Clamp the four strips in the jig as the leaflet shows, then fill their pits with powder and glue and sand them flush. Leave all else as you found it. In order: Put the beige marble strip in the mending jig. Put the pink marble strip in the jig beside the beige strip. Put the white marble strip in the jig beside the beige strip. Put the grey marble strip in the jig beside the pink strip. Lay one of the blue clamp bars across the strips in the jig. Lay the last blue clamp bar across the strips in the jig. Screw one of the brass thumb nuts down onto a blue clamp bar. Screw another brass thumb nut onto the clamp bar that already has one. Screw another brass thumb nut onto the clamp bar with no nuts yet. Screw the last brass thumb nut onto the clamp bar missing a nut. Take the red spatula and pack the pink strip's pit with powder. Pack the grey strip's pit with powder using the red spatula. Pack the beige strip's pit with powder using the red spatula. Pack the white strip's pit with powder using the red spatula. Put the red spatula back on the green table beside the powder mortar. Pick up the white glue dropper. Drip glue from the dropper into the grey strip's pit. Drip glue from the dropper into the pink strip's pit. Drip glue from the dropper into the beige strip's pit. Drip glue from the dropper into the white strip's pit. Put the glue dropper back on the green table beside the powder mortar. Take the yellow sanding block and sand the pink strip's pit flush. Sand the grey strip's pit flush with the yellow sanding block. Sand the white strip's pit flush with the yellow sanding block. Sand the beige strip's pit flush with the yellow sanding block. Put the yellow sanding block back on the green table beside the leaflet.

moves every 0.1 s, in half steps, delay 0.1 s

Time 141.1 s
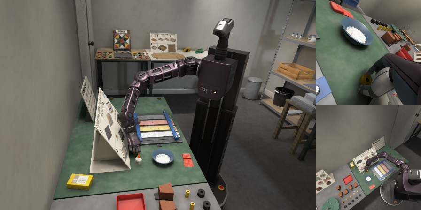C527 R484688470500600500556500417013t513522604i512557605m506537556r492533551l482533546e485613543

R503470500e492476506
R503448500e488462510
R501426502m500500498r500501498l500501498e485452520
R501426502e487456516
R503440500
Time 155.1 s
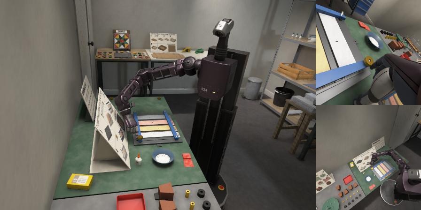C527 R477679503500600499566499425048t512498604i509582605m505536562r491534556l482533550e486618576

R543500514i503497501
R542500491i502500500
R535500474i502504500
R518500459i501508499
R500500453i499511498
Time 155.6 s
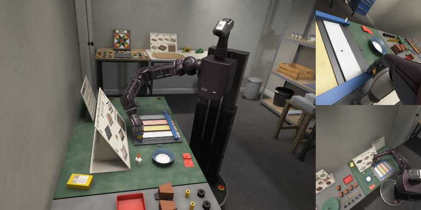C527 R485679502500600500566500425045t512498604i515574607m505536562r491534556l482533550e487618577

R492500465i498510498
Ri496506498
Ri498501500
Ri499497500
Ri500496501
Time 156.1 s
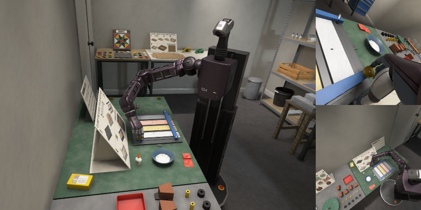C527 R484680497500600500566499425050t512498604i512584605m505536562r491534556l482533550e486620573

R493498498
R478496495501500502500i500497501
R466496502i500496501
R463496518i500494501
R474498534i500492501
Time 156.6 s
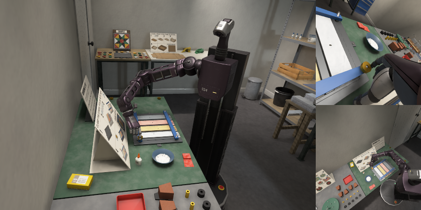C527 R479679497500600500566500425050t512498604i512586604m505536562r491534556l482533550e486620572

R496500545i501492502
R517500540i502493502
R537498526
R541498502i501502500
R539500481
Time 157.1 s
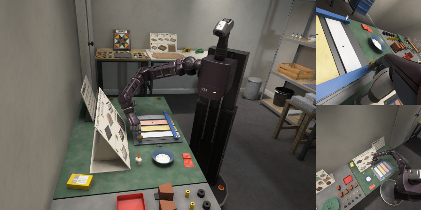C527 R481679505499600500566500425046t512498604i513576606m505536562r491534556l482533550e487617579

R526500466e498506478
R507500458i499504499
R485498460i497506498
R466498471i496505498
R456500494
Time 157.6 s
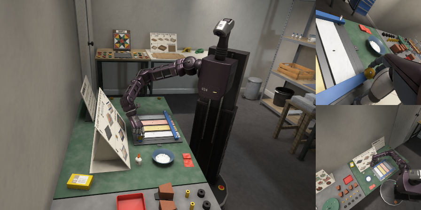C527 R484679497500600500567500425050t512498604i514584605m505536562r491534556l482533550e486619574

R460500517i498497500
R477500535i499496501
R499498543i500496501
R519498536i502496502
R539500525i503496501
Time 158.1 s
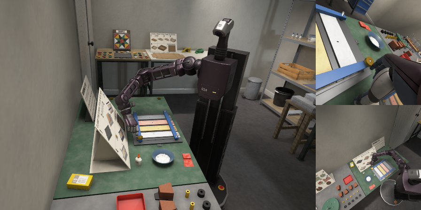C527 R477679503499600500566500424048t512498604i509581604m505536562r491534556l482533550e486618575

R545500504i503499501
R540498483i502501500
R526500466
R510502455i500509499
R488500458i499510498
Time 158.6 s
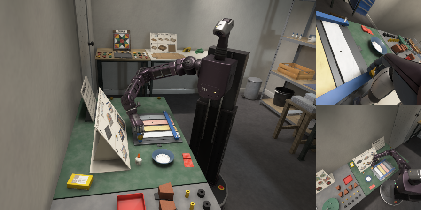C527 R485679500500600500567500425045t512498604i516575607m505536562r491534556l482533550e487619576

R466500468i498509498
R455500490i497504499
R460500517i497499500
R477498535i497496501
R497498544i498492502
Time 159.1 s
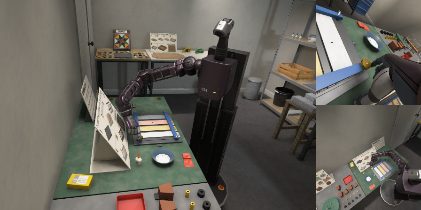C527 R477679498500600500566500425052t512498604i511589603m505536562r491534556l482533550e486620572

R519500539i501492502
R539502528i504491502
R554502515i505490503e500486518
R564502499i505491503e499498498
R559506487i505495502
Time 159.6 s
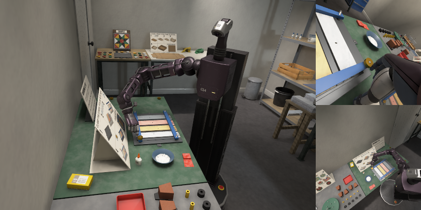C527 R478678501498600498561500421045t512498604i509575606m505536562r491534556l482533550e486615579

R549508478i505500500
R544512474i505508499
R548514473i505516499
R551512476i504526500
R553510479i504536500
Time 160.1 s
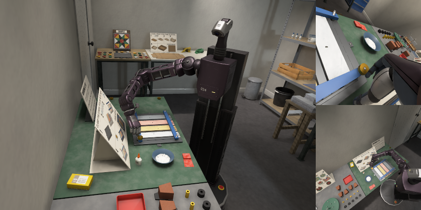C527 R481678495498600498563500422033t512498604i513551603m505536562r491534556l482533550e486618574

R551510484i504545498
R548510489i504555496
R546510493t501506500i499511505
Rt500506500i498508504
Rt500506500i498507504
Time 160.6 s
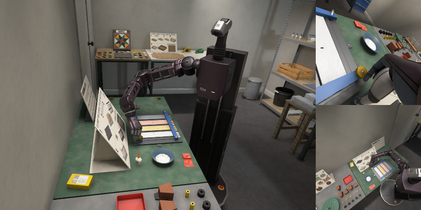C527 R483678492497600499564501424024t513501604i515539601m505536562r491534556l482533550e486619571

Rt500507500i498509505
Rt500507500i498511507
Rt500507500i498511507
Rt500509500i498511506
Rt500509500
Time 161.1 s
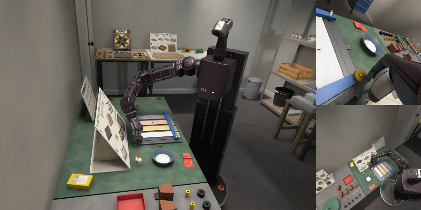C527 R484678491498600499566501425010t513511604i516530600m505536562r491534556l482533550e486620570

Rt500509500
Rt500509500
Rt500509500
Rt500508500
Rt500508500
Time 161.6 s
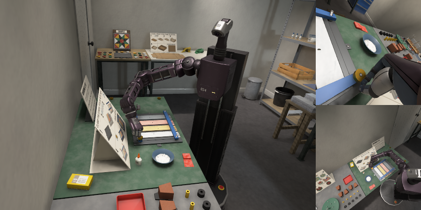C527 R484678491498600499566501425000t512522605i516530600m505536562r491534556l482533550e486620570

Rt500509500
Rt501510499
Rt501511499
Rt501509498i498510504
Rt502512497i499506503
Rt502514496i499505502m500500499r500500499
Rt503519494i500499500l500500499
Rt503512497i499507503
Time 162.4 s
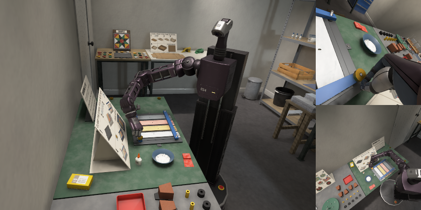C527 R484678491497600499566501425000t510527606i516531601m505536561r491533555l482533550e486620570

Rt502497499i497523506m500500501l501500500
Rt502485499i496535505r500500501
Rt502485499i496538504
Ri496542502l500500501
Ri497545502
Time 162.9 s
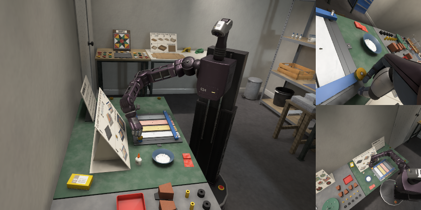C527 R486678492499600499566500425015t512512605i515543599m505536562r491533556l482533550e486620570

Ri498543501
Ri499536500
Ri500534501
Rt500510500i500503503
Rt500508500
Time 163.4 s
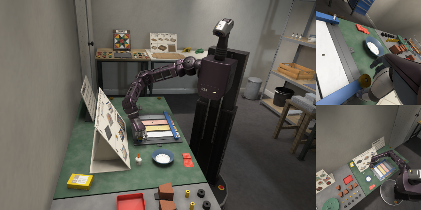C527 R488680492499600500566500425035t512512605i513584602m505536562r491533556l482533550e487621570

Rt500507500i500485503
R501500502t500499500i500492501
Rt500495500i500494501
Rt500494500i500495500
Ri500495500
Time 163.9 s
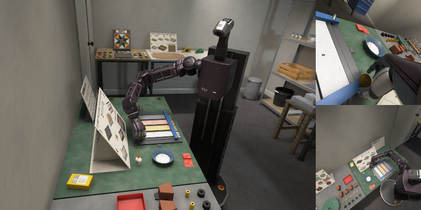C527 R488680492500600500566500425025t512514605i513566606m505536562r491533556l482533550e487621570

Ri500494500
Ri500495500
Ri500495500
Ri500494500
Ri500494500
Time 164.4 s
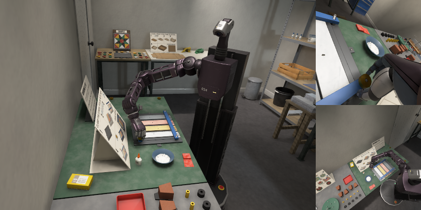C527 R488680492500600500566500425023t512512605i513558606m505536562r491533556l482533550e486621570

Rt500503499i500497499
Rt501515498i502486496m500500499r500500498l500500499
Rt502528493i504475490m500500497r500500497l500500498
Rt504535487i506466482l501500498
Rt504530489i504469484m500500497r500500497l501500498
Rt505532487i503466482m500500497l501501498
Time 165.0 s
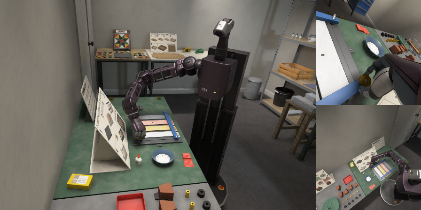C527 R488680492500600500566500425013t512520604i516555605m505536560r491533553l482533549e486621570

Rt506533486i505465481r500500498
Rt507533485m500500497r500500498l500500498
Rr500500498l500500498
hold
Rm500500498r500501498l500500498
R500498500500506500500
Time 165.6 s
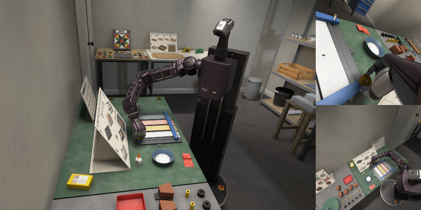C527 R488680493500600500566500425012t511521604i514555605m505536555r492534549l482534545e487621570

R500498500501536502500
R500500500501572502500t508532486m500501499r500501499l500501499
R498500501501592502500
R498500501500594500500t513533486i505465481r500501499
R494500499498594501500
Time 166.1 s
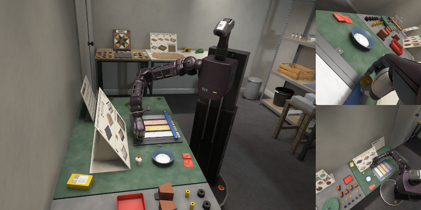C527 R490680493500600502516502401011t509522603i515553605m505537553r492535548l482534543e487618578

R490500498498594501500
R489500499500598503500
R484498500500602503500t503530485i505467480r500501499l500501500
R484496508500588503500t497514493i505471482
R483494514500564503500
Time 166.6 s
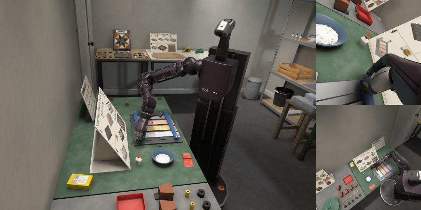C527 R491680490502600500441501419000t520541598i515543603m505537553r492536547l481535543e491628577

R484494516501544504500t497516491i505471481
R499498506500488500500t497517490 B500500500
Rt497518490i505471481
Rt497519489i506471480
hold
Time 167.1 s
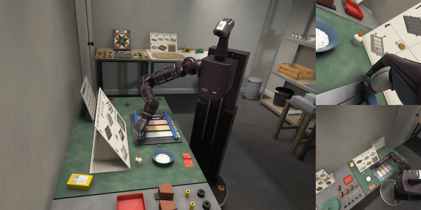C527 R491680490503600499439501421000t521540599i515542604m505537553r492536547l481535543e491629576

R498500510501500502500
R496498511501506502500
R494498515501518502500t491493506i499506502m500499509r500498509l501497507
R491498518503530503500
R487498519504536505500t492496504
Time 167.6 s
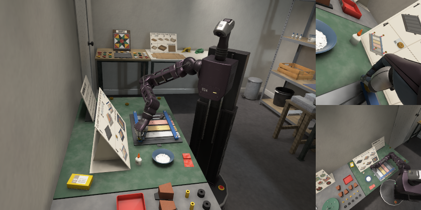C527 R491680490502600499431501427000t519537603i515545605m505536560r492534553l482533548e492630575

R481498518504536505500t495501499i500495498l500500502
R478498518504536505500t499518491i502480491m500500499r500500499l500501499e492490484
R477498522504532505500t502530482i505469481m500500497r500500497l501500498e472458479
R478498523503522503500t503533479i506467477l501500498e474458488
R479498525503512503500m500500497r500500498l501500498
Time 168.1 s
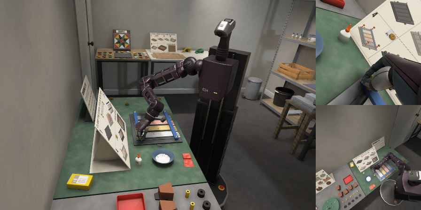C527 R491680490501600499416500445000t515537603i516543605m505536560r492534553l482533548e491630571

Rm500500497r500500498l500500498
Rr500500498l500500498
Rt503531480i505468477m500500498
R478496526t501524486i503475483m501500500
R478494526t499501497i500496496m500500503r500500502l500500501
Rt497480501i497518500m500500505r500500504
R479492525504502505500t497476502i496523501m500500505l500501503e492482509
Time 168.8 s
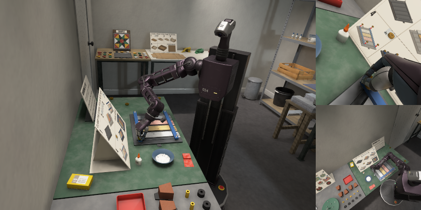C527 R491680490501600499415501447000t516536603i517544604m505536558r492534552l482533546e490628570

R478490523504474505500t497478502i495526501
R486496517501434502500t499489500i494517498r500500501l500500502
R501500502500408500500i498504499
R507500496500402500500i500497501
R507498496500406500500t499500500l500500501
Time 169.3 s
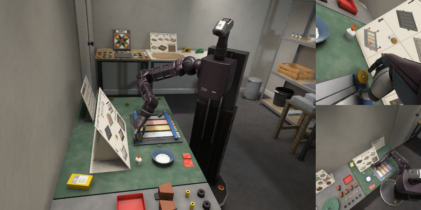C527 R487679494499600501448500415028t513513604i511571604m506536562r492534555l482533549e487617579

R502498499499412498500e487456506
R500498500499416498500t500501500i501498500
R499498498499422498500
R500498497499424498500
R502498496500418500500
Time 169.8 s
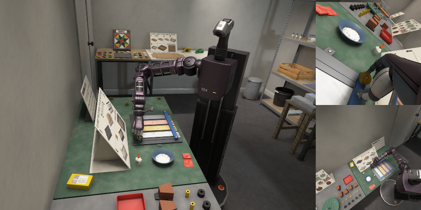C527 R488679494499600501513501401026t512513604i513566606m506536562r492534555l482533550e484611578

R503498497499410498500t500503500i500496500
R506498498499432498500t500505500i500495500
R504500499499466498500i500499500
Rt500504500
R501502502t500503500
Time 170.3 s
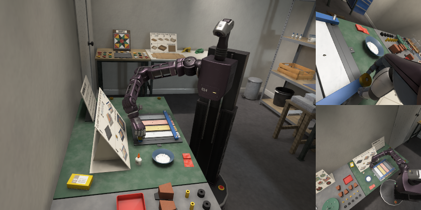C527 R488679493500600500566500425020t513517604i513563606m506536562r492534555l482533550e484613570

Rt500503500
Rt500503500
Rt500504500
hold
Rt500503500
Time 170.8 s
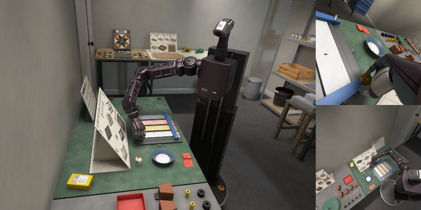C527 R488680494500600500566500425016t513522604i513564606m506536562r492534555l482533550e484614570

R502498499498514501500t500503500
R502500499501548502500t500503500
R501500502501578502500t501506498i501491498
R504498502500584500500t502519493i503477494m500500498r500500498l500500498
R506498501499578498500t504530486i505466487m500500497
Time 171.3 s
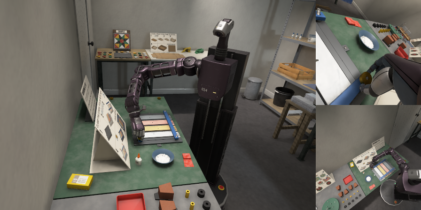C527 R487680494499600501534501406012t513526604i513563605m506536562r492534555l482533550e484611576

R504498499500578500500t505532484i505464485r500500497l501500498
R503498500500580500500t507532483i505465484m500500497l501500498
R500498500498584501500t510533483m500500497r500500498
R496498501498592501500t513533483r499500498l500500498
R494498502500592503500t516532483m500500497r499500498l500500498
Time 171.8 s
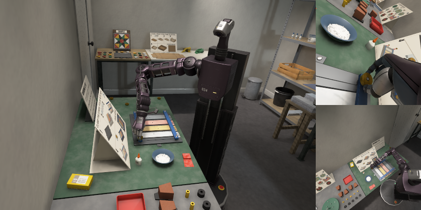C527 R489680493500600500467500406007t503528602i515559605m506536557r492534551l483533547e486616578

R494496502501574502500t519532483i503467485r500500498
R501500502500500500500t522532483m500500497r500501498l500500498
hold
Rt525534482i502471486m500501498r500501498l500501499
hold
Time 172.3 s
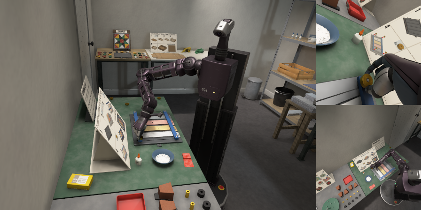C527 R489680493501600499446499416007t501528602i516558605m506536554r492534549l482533544e487618577

Rt524534481i503469485m500501499r500501499l500501499
Rt523534482i503469485
R498498501t513517495i500484495
R496496501t500499500i501500500r500499500l500500501
R494496502t500498500i501502500
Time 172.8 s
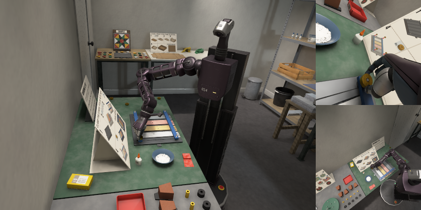C527 R489680493501600499446500416009t501527603i516558605m506538552r492535547l482534543e487618577

R497494503t500496500i500504500
Rt504486500i499510500m500499503r500500502l501499502
Rt508487501i498511500m500499506r500499503l501499503
R502500499t509491501i497506500m500498506r500499506l500500503
Rt507498501i498498500m500500505l500500503
